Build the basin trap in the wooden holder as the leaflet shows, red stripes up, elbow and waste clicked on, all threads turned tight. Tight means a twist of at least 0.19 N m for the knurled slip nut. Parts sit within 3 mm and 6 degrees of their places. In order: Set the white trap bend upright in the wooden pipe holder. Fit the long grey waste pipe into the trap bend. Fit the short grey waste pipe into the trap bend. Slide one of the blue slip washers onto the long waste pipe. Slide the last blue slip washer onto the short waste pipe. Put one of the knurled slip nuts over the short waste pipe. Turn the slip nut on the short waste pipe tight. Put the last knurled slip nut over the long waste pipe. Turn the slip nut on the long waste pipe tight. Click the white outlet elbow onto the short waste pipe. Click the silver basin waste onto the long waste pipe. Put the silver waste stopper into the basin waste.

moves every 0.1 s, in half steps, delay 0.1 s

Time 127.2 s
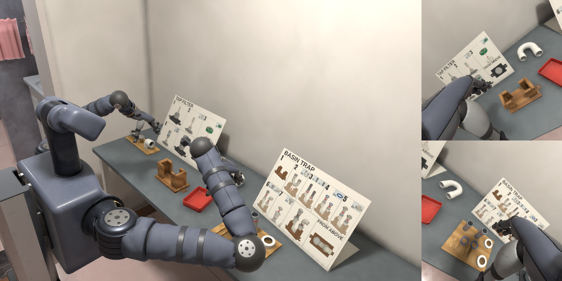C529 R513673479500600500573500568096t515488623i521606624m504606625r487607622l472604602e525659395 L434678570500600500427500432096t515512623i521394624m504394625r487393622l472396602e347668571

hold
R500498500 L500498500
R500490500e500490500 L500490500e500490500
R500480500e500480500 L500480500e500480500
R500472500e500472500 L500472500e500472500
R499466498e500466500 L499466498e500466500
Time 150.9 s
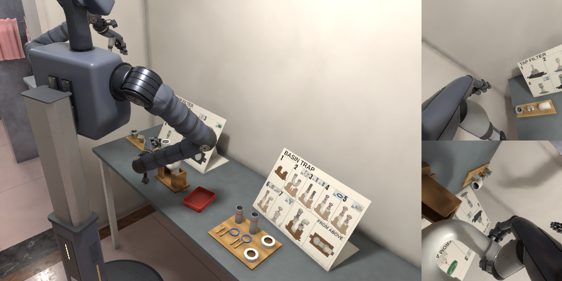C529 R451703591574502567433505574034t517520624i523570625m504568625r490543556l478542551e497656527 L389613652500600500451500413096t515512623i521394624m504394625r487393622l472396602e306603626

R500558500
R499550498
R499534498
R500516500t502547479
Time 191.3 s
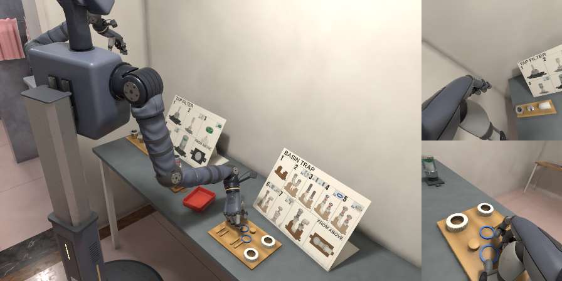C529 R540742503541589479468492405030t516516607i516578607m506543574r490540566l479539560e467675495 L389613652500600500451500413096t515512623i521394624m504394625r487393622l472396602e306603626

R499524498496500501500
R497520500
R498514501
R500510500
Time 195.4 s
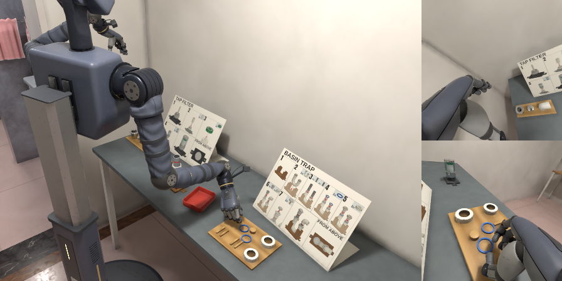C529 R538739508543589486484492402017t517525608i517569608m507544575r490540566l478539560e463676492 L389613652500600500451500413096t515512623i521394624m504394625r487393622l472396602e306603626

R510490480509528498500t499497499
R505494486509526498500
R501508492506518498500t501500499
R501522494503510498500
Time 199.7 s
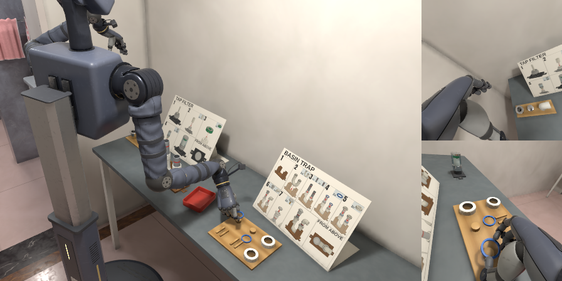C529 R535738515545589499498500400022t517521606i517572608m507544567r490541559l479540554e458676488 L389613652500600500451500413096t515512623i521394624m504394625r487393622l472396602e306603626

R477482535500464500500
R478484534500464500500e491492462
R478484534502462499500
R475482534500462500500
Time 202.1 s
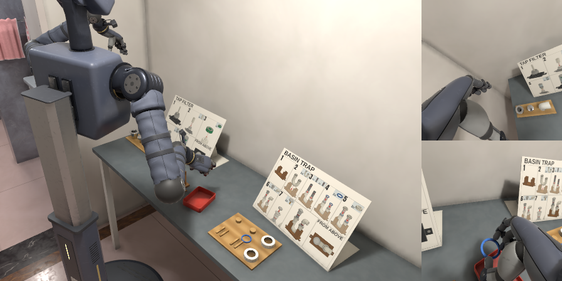C529 R495712560496589546600500509022t517521607i517572608m507544568r490541560l479540554e473659455 L389613652500600500451500413096t515512623i521394624m504394625r487393622l472396602e306603626

R461474535502462499500e547484509
R460476533501462502500e545486513
R458476534501464502500e543488517
R457472535500464500500
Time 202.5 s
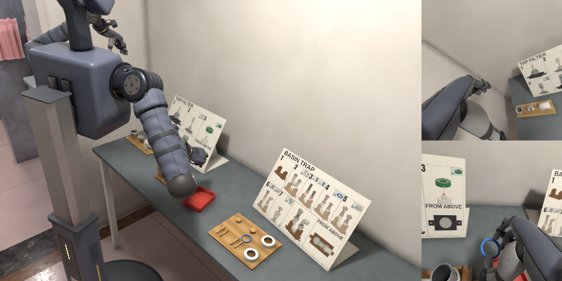C529 R485707567484588544593500536022t517521607i517572608m507544568r490541560l479540554e482656457 L389613652500600500451500413096t515512623i521394624m504394625r487393622l472396602e306603626

R457472535500462500500
R457474535501462502500
R455472537501464502500
R453472538500464500500
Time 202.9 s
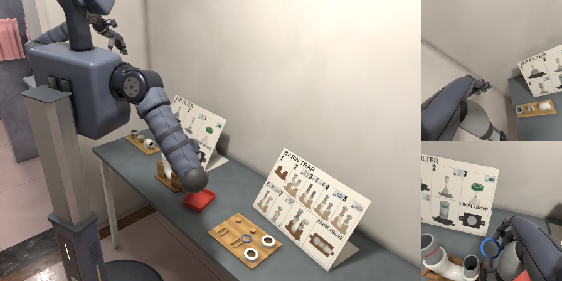C529 R474701575471588537578499563022t517521607i517572608m507544568r490541560l479540554e493654465 L389613652500600500451500413096t515512623i521394624m504394625r487393622l472396602e306603626

R452472539500462500500t500503499m500500499
R452470539501462502500i501496499r500501499l500500499
R449470539501464502500t501504499m500500498r500501498
R447472540501464502500i501495498m500500497l500501498
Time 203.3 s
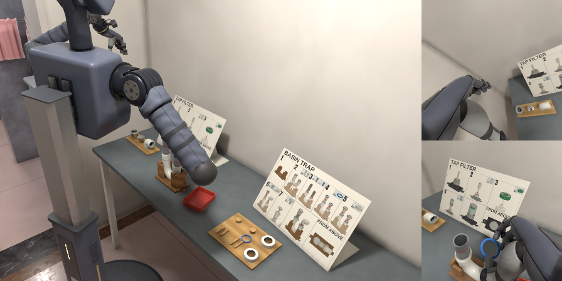C529 R464695582463588529560499580022t517521607i517572608m507544567r490541560l479540554e498654473 L389613652500600500452500413096t515512623i521394624m504394625r487393622l472396602e306603626

R451474537500464500500r500501498
R463492528500474500500t500505499i500494498m500501498r500501498l500501498e519500548
R476510518500484503500e509500528
R489512508500492503500i501495499
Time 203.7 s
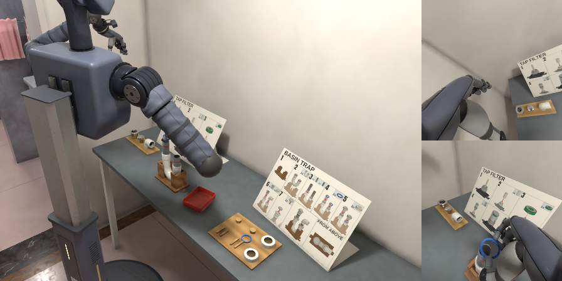C529 R453691590457588519539499592022t517521607i517571608m507544564r490543557l478542552e502655486 L389613652500600500452500413096t515512623i521394624m504394625r487393622l472396602e306603626

Rt500504499
Rt500503499i500497499m500499501r500499501l501499501
Rm500499503r500499502l501499502
R500500500500500497500r500499503l501499503
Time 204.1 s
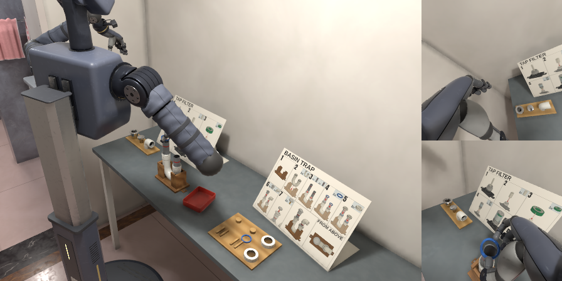C529 R452692591455588517536500593022t517521607i517571608m507544564r490542557l479541552e502655487 L389613652500600500451500413096t515512623i521394624m504394625r487393622l472396602e306603626

R500502500498500491500m500500503
R498506501495500484500
R498508501493500478500
R498510501493500478500
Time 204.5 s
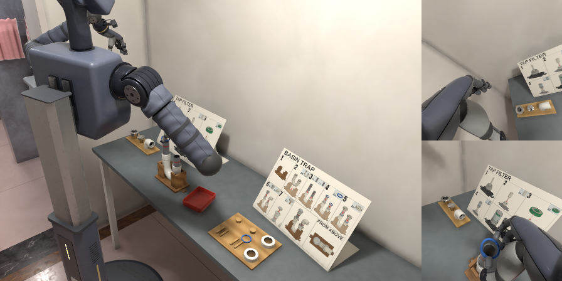C529 R452693591461591516536499593022t517521607i517571608m507544567r490542560l479540554e501656489 L389613652500600500451500413096t515512623i521394624m504394625r487393622l472396602e306603626

R498516501496502485500
R498520501
R500518500502500503500
R502516499505498514500
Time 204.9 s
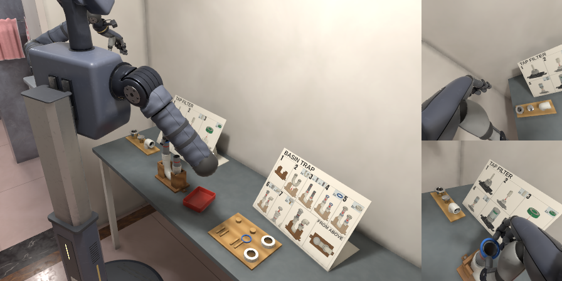C529 R452696591472595513536498593022t517521607i517571608m507544568r490542560l479540554e498659491 L389613652500600500452500413096t515512623i521394624m504394625r487393622l472396602e306603626

R503516498510498523500
R503514500512500529500
R503514500511500532500
R504516499513500530500
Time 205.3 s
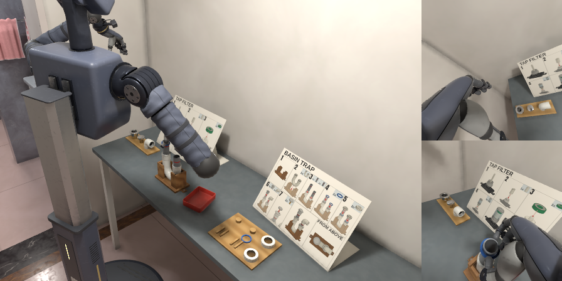C529 R452700591458589518536498593022t517521607i517571608m507544568r490542560l479540554e499657486 L389613652500600500451500413096t515512623i521394624m504394625r487393622l472396602e306603626

R502530499510500523500
R500544500505500514500
R498548501
R498544501501500502500
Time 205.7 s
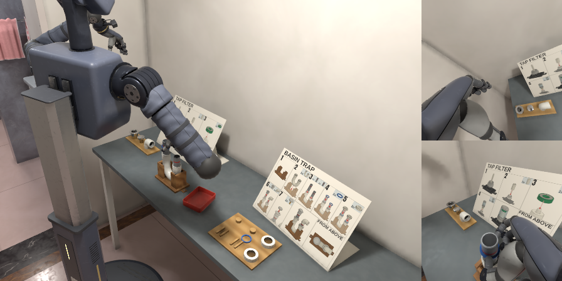C529 R452706591443579524536498593022t517521607i517571608m507544568r490542560l479540554e500656483 L389613652500600500451500413096t515512623i521394624m504394625r487393622l472396602e306603626

R498528501
hold
hold
hold
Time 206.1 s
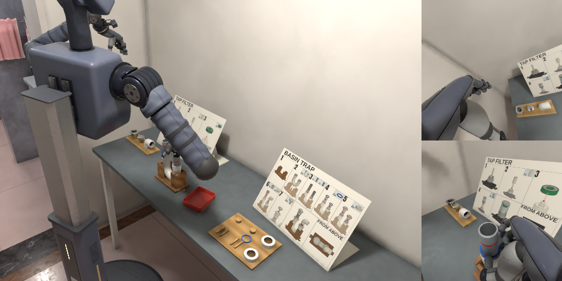C529 R452712592442578524536498593022t517521607i517571608m507544568r490542560l479540554e499657484 L389613652500600500451500413096t515512623i521394624m504394625r487393622l472396602e306603626

Rt500502499i500498499
Rt500501500i500499500
Rt500498500i500501500
Rt500497500i500503500
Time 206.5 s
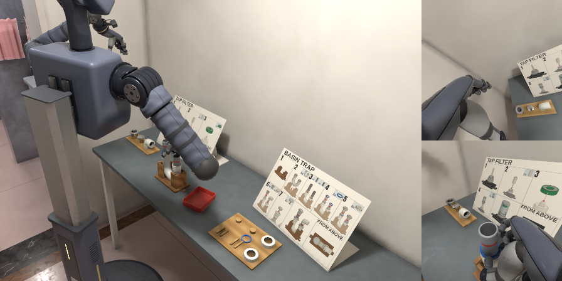C529 R452712592442578524536498593022t517521607i517571608m507544568r490542560l479540554e498657484 L389613652500600500451500413096t515512623i521394624m504394625r487393622l472396602e306603626

Rt499495500i499506500m500500501r500500501
Rt498493504i498509504m500500503r500499503l500499502
Rm500499505r500499504l500498503
Rr500499504
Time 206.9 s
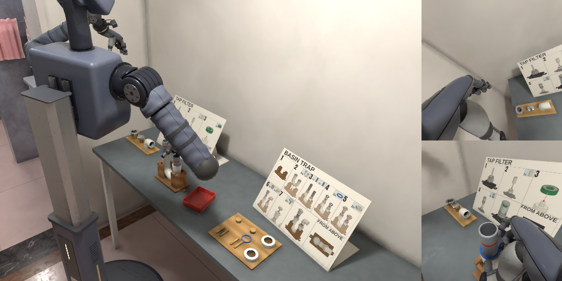C529 R452712592442578524536498593032t516515609i515579610m507544570r490541562l479540556e498657484 L389613652500600500451500413096t515512623i521394624m504394625r487393622l472396602e306603626

R502500499m500500503l500500502
R506500498r500500502l500500502
R508500497
Rm500500501
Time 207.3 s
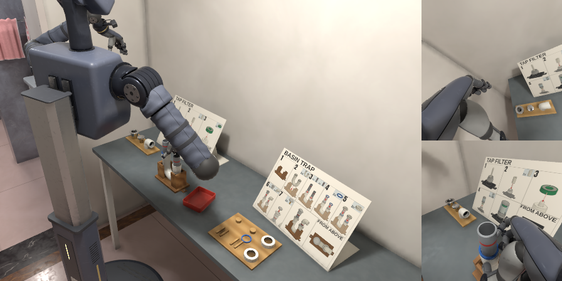C529 R452712591442578524536498593035t515512611i515581612m507544573r490540565l479539559e499657483 L389613652500600500451500413096t515512623i521394624m504394625r487393622l472396602e306603626

R502500499
hold
hold
R502470499t500501500i500499500
R502440499t500504500i500496500m500500499r500500499
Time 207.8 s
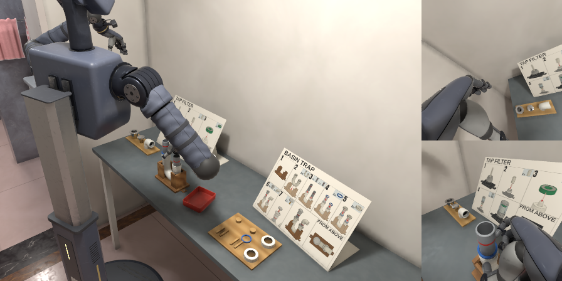C529 R453712591442578524536498593035t515513611i515581612m507544574r490540565l478539559e499657483 L389613652500600500451500413096t515512623i521394624m504394625r487393622l472396602e306603626

R503422498t501503496i501497496m499500500r500500501e528474497
R506418495500502500500t500501500i500499500r499500500
R519428486500508500500t500503500i500497500m500500498r500500498l500501498
R533450475499516498500t500500499i500500499m501500500r500500501l500500501
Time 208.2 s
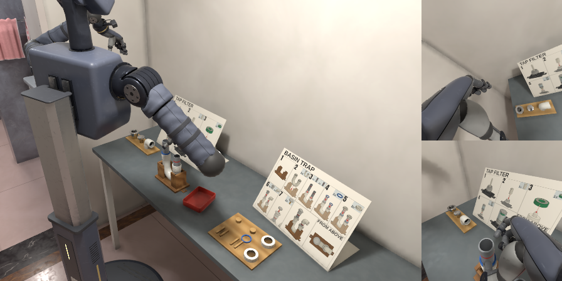C529 R454697590443578525537497593030t516516609i516578610m506544574r490540566l478539559e504652482 L389613652500600500451500413096t515512623i521394624m504394625r487393622l472396602e306603626

R551490461499526498500t501503498i501498498m500500499r500500499l501500500
R565524450498532497500t501503498i501497498m500500497r500500497l501501498
R571540444498536497500t500498499i500502500m500500501r500500501l500500501
R571542444498538497500t500500499i500499498m500500501r500500501l500500501
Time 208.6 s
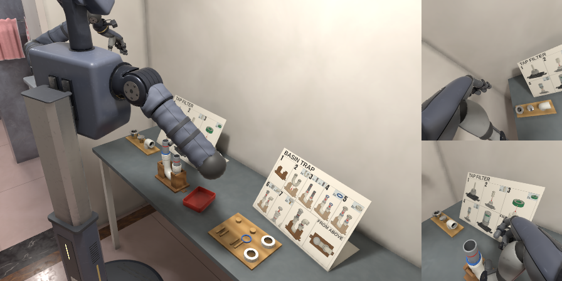C529 R465693583449580533552498585027t516518608i516576609m506544572r490540564l479539558e503647470 L389613652500600500451500413096t515512623i521394624m504394625r487393622l472396602e306603626

R571544441496538498500t500498499i500502499m500500503r500500502e455494434
R569546438496538498500i500501499r500500501l500500501e451494439
R569546435496538498500
R569546432496538498500t500499500
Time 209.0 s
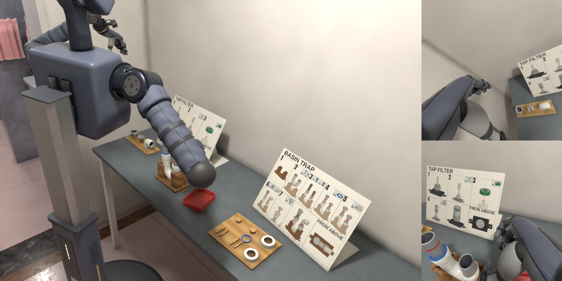C529 R481702571461581544574499567028t516517607i516577608m506543574r490540566l479539559e494646456 L389613652500600500451500413096t515512623i521394624m504394625r487393622l472396602e306603626

R567546429495538496500
R566546428495538496500
R564544426496538498500
R563544424496538498500e431508475
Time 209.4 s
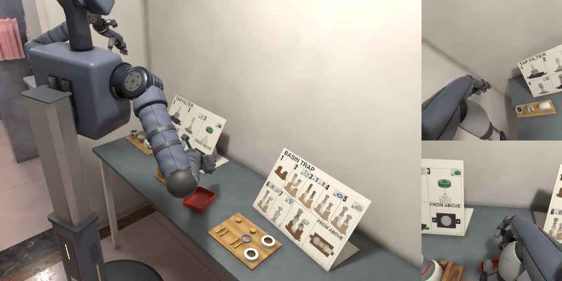C529 R496711556476583550590499544030t516516607i516578608m506544574r490540566l478539560e480646445 L389613652500600500451500413096t515512623i521394624m504394625r487393622l472396602e306603626

R561544421494538499500e437508483
R560542420494538499500e439512489
R558538421496538498500e442514493
R557536419496536498500e447514500
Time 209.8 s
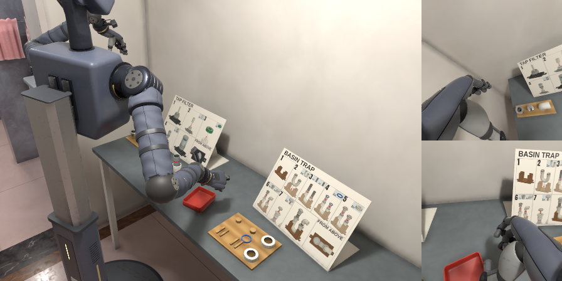C529 R511720540491585552598500518030t516516607i516578608m506544574r490540566l478539560e467648441 L389613652500600500451500413096t515512623i521394624m504394625r487393622l472396602e306603626

R556534418494536499500e452514503
R552534416496538501500e459514506
R552530416496538501500
R549528415496538501500
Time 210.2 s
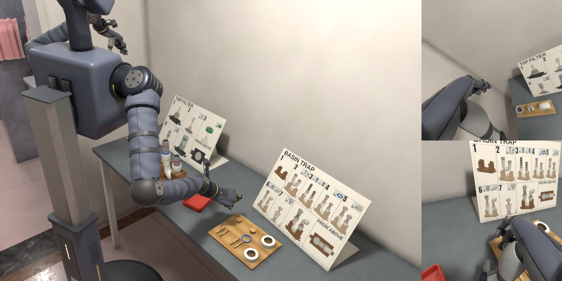C529 R524728522505586550600500490030t516516607i516578608m506544574r490540566l478539560e457650441 L389613652500600500451500413096t515512623i521394624m504394625r487393622l472396602e306603626

R547524417496538501500
R546522415496538501500
R543518415496536501500e494508509
R538518418496534501500
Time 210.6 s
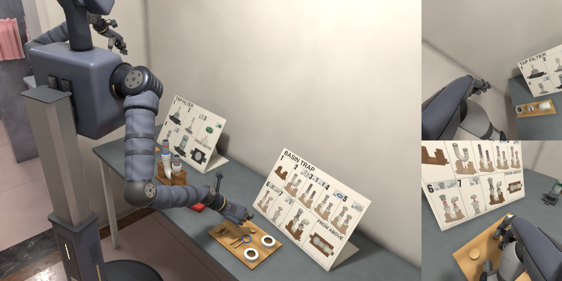C529 R535734503518588544593500463030t516516607i516578608m506544574r490540566l478539560e451653443 L389613652500600500451500413096t515512623i521394624m504394625r487393622l472396602e306603626

R530524440497526502500
R516530465498516501500
R508518484497508500500
hold
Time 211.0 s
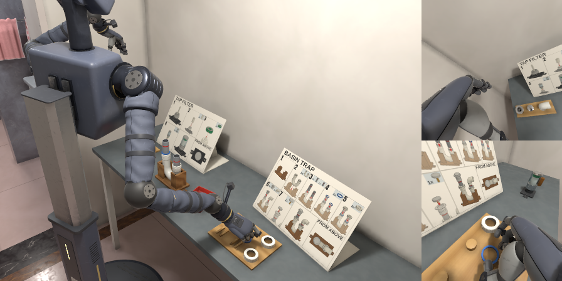C529 R542739489525589538583500445030t516516607i516578608m506544574r490540566l478539560e451656446 L389613652500600500451500413096t515512623i521394624m504394625r487393622l472396602e306603626

R498500501
hold
R501502502
R501510502
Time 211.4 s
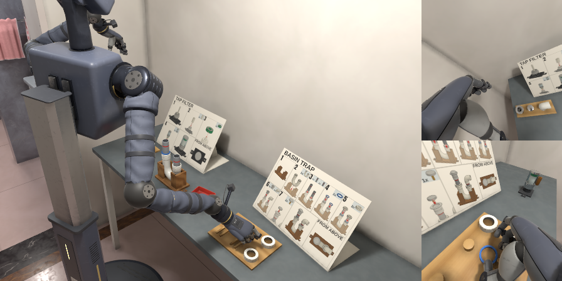C529 R542740489525589537583500444030t516516607i516578608m506544574r490540566l478539560e451656446 L389613652500600500451500413096t515512623i521394624m504394625r487393622l472396602e306603626

R501520502
R500524500
R500524500
R500524500
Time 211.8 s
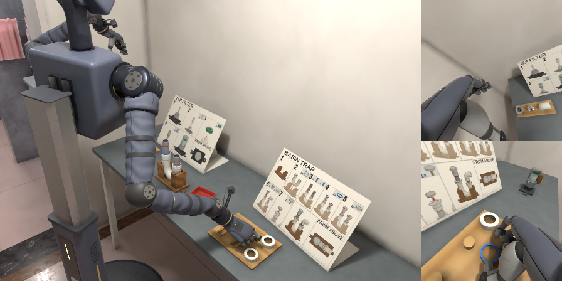C529 R542744489525589537583500444030t516516607i516578608m506544574r490540566l478539560e451659450 L389613652500600500451500413096t515512623i521394624m504394625r487393622l472396602e306603626

R499522498
R500514500
R500510500
hold
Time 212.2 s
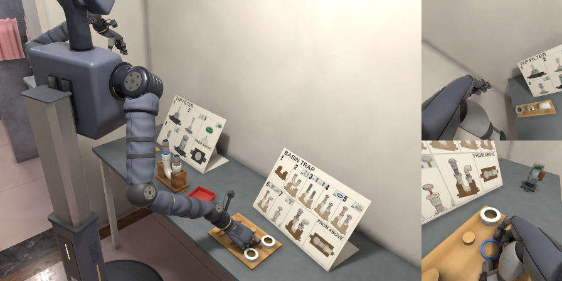C529 R542748489525589537583500444030t516516607i516578608m506544574r490540566l478539560e451661452 L389613652500600500451500413096t515512623i521394624m504394625r487393622l472396602e306603626

hold
hold
Rt499504500i500496500
R500504500500500500500t500505500i500495500
hold
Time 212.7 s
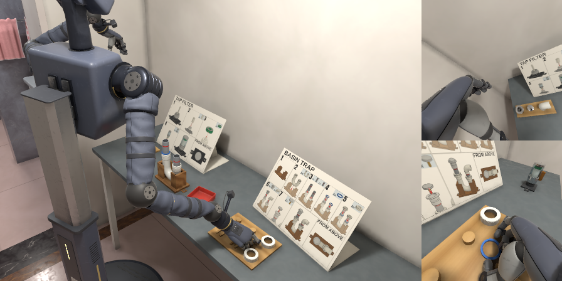C529 R542748489525589538583500444029t517516607i516577607m506544574r490540566l478539560e451661452 L389613652500600500451500413096t515512623i521394624m504394625r487393622l472396602e306603626

Rt500505500i500495500
Ri501495500
Ri501495500
R502504499t499501499i500499499m500500499l501500499
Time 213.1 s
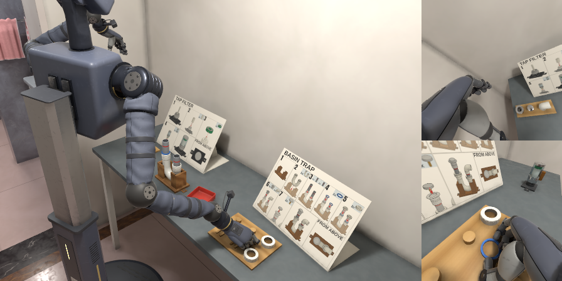C529 R542748489525589538583500444023t517520607i517571608m506544574r490540566l478539560e451661452 L389613652500600500451500413096t515512623i521394624m504394625r487393622l472396602e306603626

Rt499503499i500497499m500500497r500500497l501500498
Rl501500497
R502504499500500500500t499504499m500500497r500500497
Rm500500497r500500497l500500497
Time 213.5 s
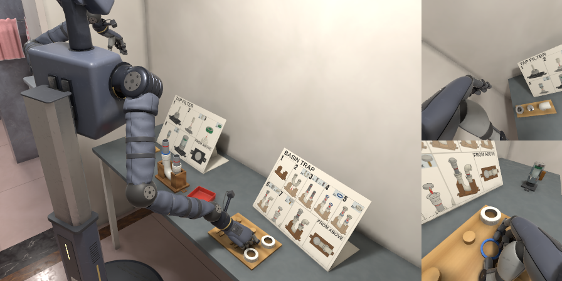C529 R542748489525589538583500444023t517520607i517571607m506544572r490540564l479539558e451661452 L389613652500600500452500413096t515512623i521394624m504394625r487393622l472396602e306603626

Rm500500497r500500497
Rm500500497r500500497l500501498
R502500499
R495480506500498500500m500500497r500501498l500501499e501488482
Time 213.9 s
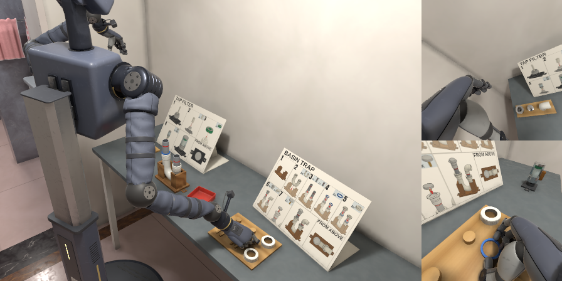C529 R542748489525589538583500445022t517520607i517571608m506544568r490540560l479540555e451661452 L389613652500600500451500413096t515512623i521394624m504394625r487393622l472396602e306603626

R486460521500494500500i501496499m500501498l500501499
R467456545500488500500t500501500i501497499r499501499
R446462568500482500500m500500501
R436466578500478500500t500501499r500501501e477490490
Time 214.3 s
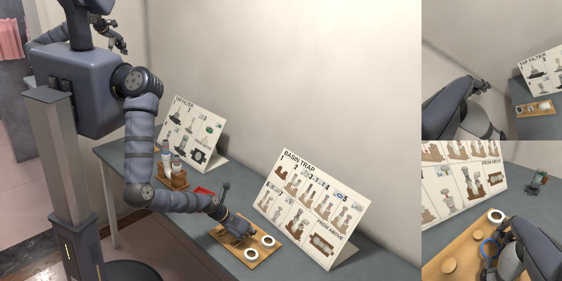C529 R537740496523589539587500450022t517521607i517572608m506544566r490541559l478541554e449658448 L389613652500600500451500413096t515512623i521394624m504394625r487393622l472396602e306603626

R438468580500476500500i500496499e484490489
R439468579503476500500t500502499i500496498r500501500e487492492
R439468579503478500500m500500499e486494495
R438464577501478502500
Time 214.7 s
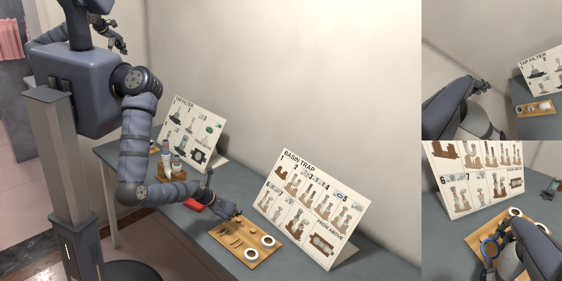C529 R521732516515589543595500467022t517521607i517571608m506544567r490542559l478541554e444656446 L389613652500600500451500413096t515512623i521394624m504394625r487393622l472396602e306603626

R437464576501476502500r500500499
R437464576500476500500
R438464577500478500500e501506504
R438462577501478502500t500501499i501497499e506506505
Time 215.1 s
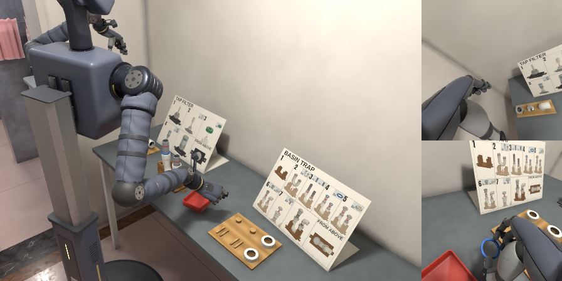C529 R508725530508589545598500482022t517521607i517571608m506544566r490542559l478541553e442656446 L389613652500600500451500413096t515512623i521394624m504394625r487393622l472396602e306603626

R438460574501476502500i500497499m500500501r500500501e507508510
R438460574501476502500e505512514
R436460574501478502500t500502499e507518520
R434460572500478500500e507520525
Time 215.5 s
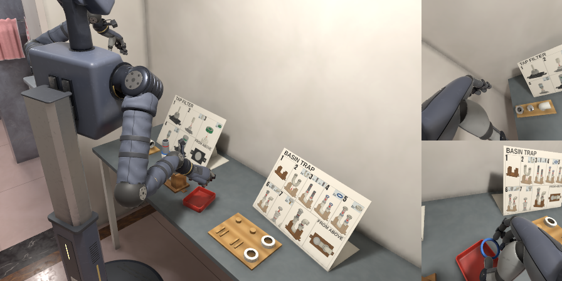C529 R494716547500589546600501499022t517521607i517571608m506544567r490542559l478541553e443658449 L389613652500600500451500413096t515512623i521394624m504394625r487393622l472396602e306603626

R436460574500478500500r500500499e507522530
R436458574501478502500m500500499e507526535
R436458571501476502500i501496499
R436458571501478502500
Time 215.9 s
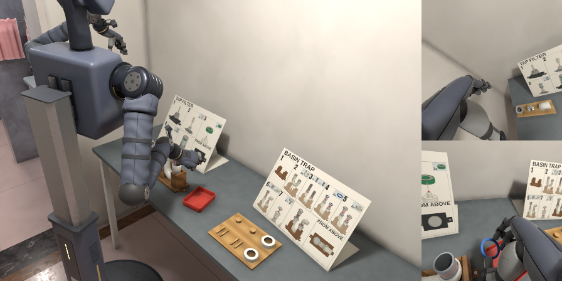C529 R479707562492589545599501515022t517521607i517572608m506544566r490542559l478541553e444663456 L389613652500600500452500413096t515512623i521394624m504394625r487393622l472396602e306603626

R438462567501480502500t500503499i501495498m500500499r500500499l500500499e513528550
R453482551500484500500t499501499i500496499e523520537
R473506531500490500500t499502499e529510521
R487510512t499501499e519504508
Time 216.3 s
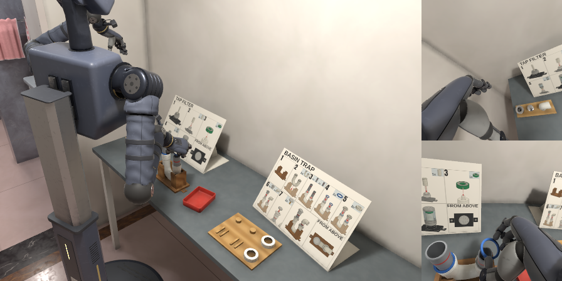C529 R467702575486589544596501528022t517521607i517572608m506544565r490542558l478541553e446669465 L389613652500600500451500413096t515512623i521394624m504394625r487393622l472396602e306603626

R497504502501498502500i501497499m500500501r500500501l501500501e508502501
Rm500500502r500500502l501500502
hold
Rt500501500i500497499m500500502
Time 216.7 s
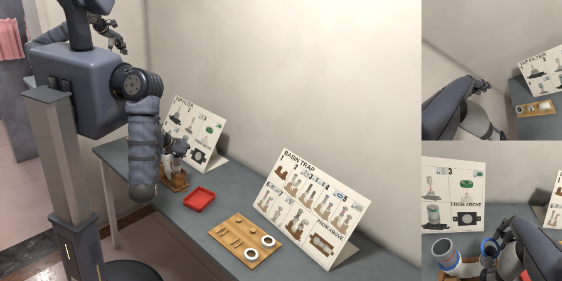C529 R466703576485589544595502530022t517521606i517572608m506544567r490542560l479541554e448670466 L389613652500600500451500413096t515512623i521394624m504394625r487393622l472396602e306603626

R500500500493500498500
R503498500485500494500
R501498502480500493500
R498498501474500492500e515516544
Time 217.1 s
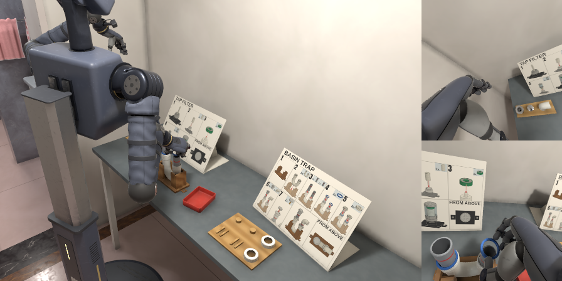C529 R466703576488592537596501530022t517521607i517571608m506544568r490542560l479541554e448671469 L389613652500600500451500413096t515512623i521394624m504394625r487393622l472396602e306603626

R498498501473498491500e531516547
R500498503476498491500
R500498503480500493500e513512540
R500498503485500496500e519506531
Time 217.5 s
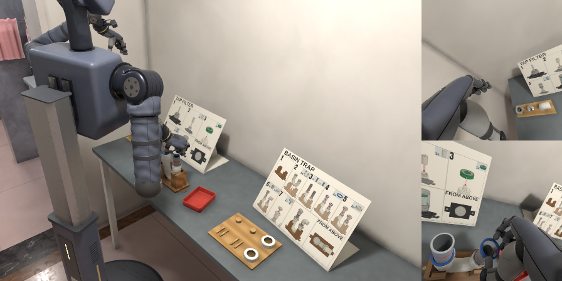C529 R466703575494598520595500530022t517521607i517571608m506544568r490542560l479541554e451674478 L389613652500600500451500413096t515512623i521394624m504394625r487393622l472396602e306603626

R502498499493500498500
R500500500497500500500
R500500500
hold
